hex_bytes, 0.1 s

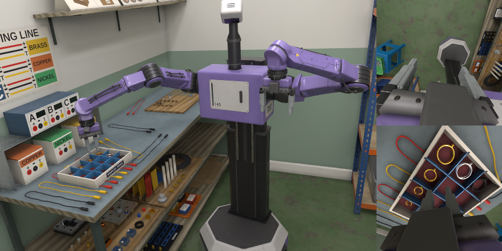R -504 625 1355, 0 100 1, 91 -1 42, 27. L 301 415 1133, 0 100 1, -86 0 51, 94. Base. Camera 714, -3 37 93, 100 8 0

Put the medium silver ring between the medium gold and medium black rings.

8078087FD800800800B5C7F38017FE8008078000006D88037BE
